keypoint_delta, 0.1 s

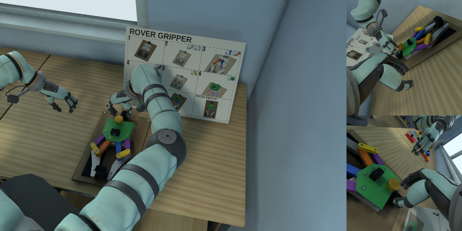R -158 712 574, -1 100 -1, -98 0 18, 35, tips 13 15 104, 18 63 105, 4 63 105. L -340 679 561, 0 100 0, -100 0 -7, 24, tips 12 -21 104, 18 -58 105, 3 -57 105. Base. Camera 785, 3 78 63, 100 -4 0

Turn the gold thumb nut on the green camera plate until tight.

R480500498504500499495500501t499500500i500500500m500500500 L501501501495499500504499501t500500500i500500500m500500500 B500500500
